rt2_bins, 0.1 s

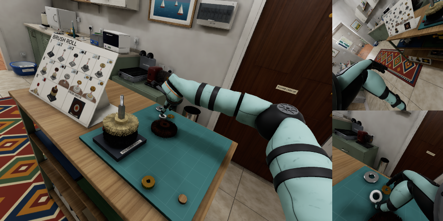R 707 -408 917, 35 13 -93, 35 -94 0, 32, tips 13 8 105, 13 70 106, 6 36 62. L 343 319 1100, 0 0 -100, -100 0 0, 81, tips 13 10 103, 18 -89 104, 3 -90 105. Base. Head -33 14. Camera 243 -51 1238, 70 -53 -48, -52 -84 17

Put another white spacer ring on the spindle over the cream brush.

0 130 129 123 128 128 130 165 128 128 128 128 128 128 128 128 128 128 128 128 128 128 128 0 128 128 128 128 128 128 128 128 128 128 128 128 128 128
